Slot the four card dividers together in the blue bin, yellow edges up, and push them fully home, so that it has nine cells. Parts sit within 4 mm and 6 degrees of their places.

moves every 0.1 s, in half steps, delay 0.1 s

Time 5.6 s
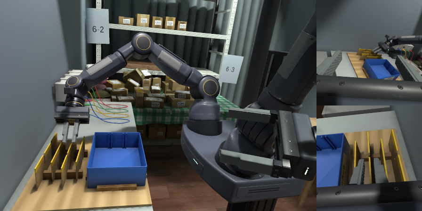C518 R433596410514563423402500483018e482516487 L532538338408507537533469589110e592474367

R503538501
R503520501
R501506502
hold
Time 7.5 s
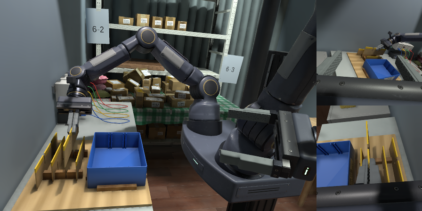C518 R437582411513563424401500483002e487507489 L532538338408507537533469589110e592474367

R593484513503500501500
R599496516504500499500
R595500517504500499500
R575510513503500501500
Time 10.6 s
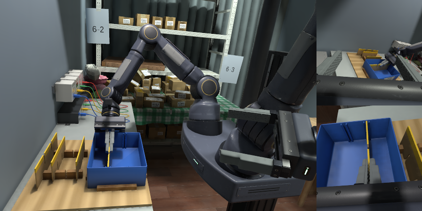C518 R465601416514563423401500483002e490504500 L532538338408507537533469589110e592474366

hold
R503498501500500500516
hold
hold
hold
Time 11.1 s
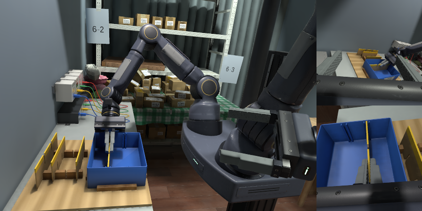C518 R465601416514563423401500483011e490504500 L532538338408507537533469589110e592474367

hold
R501486502
R501466502
R489446498
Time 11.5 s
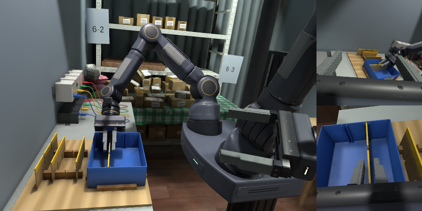C518 R465598416514563423401500483018e491502500 L532538338408507537533469589110e592474367

R471434495
R444448491498500501500
R417474487
R405494486
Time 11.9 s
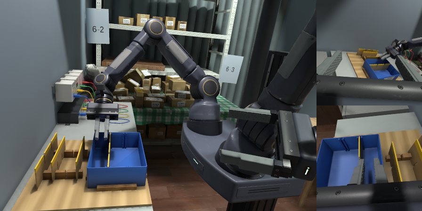C518 R454588413513562423401500483018e492500496 L532538338408507537533469589110e592474366

R402498486
R402496486
R402496486498500501500
R404498484
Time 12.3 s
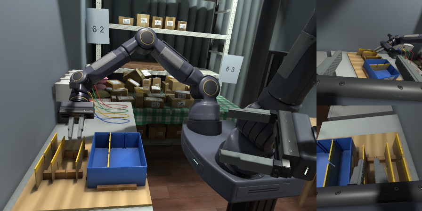C518 R435587410514562423402500482018e486508489 L532538338408507537533469589110e592474367

R406502485
R431512490498502501500
R458526494
R480522499
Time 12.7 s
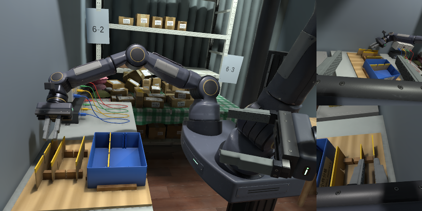C518 R418590407514562423402501482018e478525480 L532538338408507537533469589110e592474367

R494510502
hold
hold
R501514502
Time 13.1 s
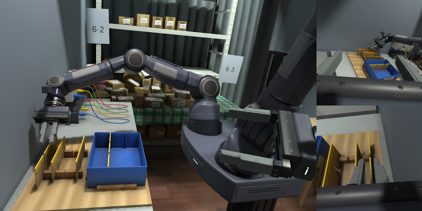C518 R416592407514562422401500483018e477530479 L532538338408507537533469589110e592474367

R500530500
R500536500
R501534502
R502522503
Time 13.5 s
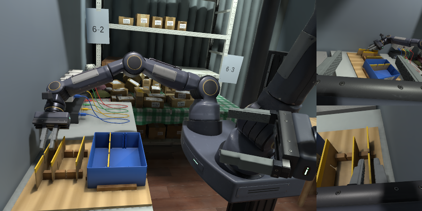C518 R416599407513562422401500483018e476533479 L532538338408507537533469589110e592474367

hold
hold
hold
R503498501500500500482
hold
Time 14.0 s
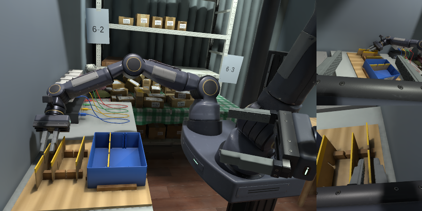C518 R416601407513562422401500483018e476535479 L532538338408507537533469589110e592474367

hold
R501498502
hold
hold
